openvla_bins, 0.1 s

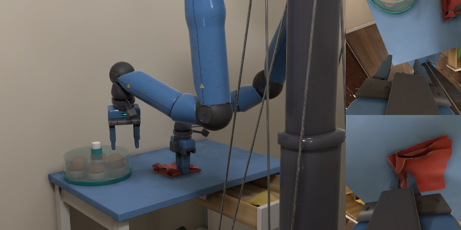R 36 199 1840, 1 97 24, -53 -20 82, 22. L -147 89 1566, 0 93 37, 99 -6 16, 60. Base. Camera 1401, -3 -98 -20

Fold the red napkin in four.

128 128 127 128 128 128 52 128 128 128 128 128 128 164 128 128 128
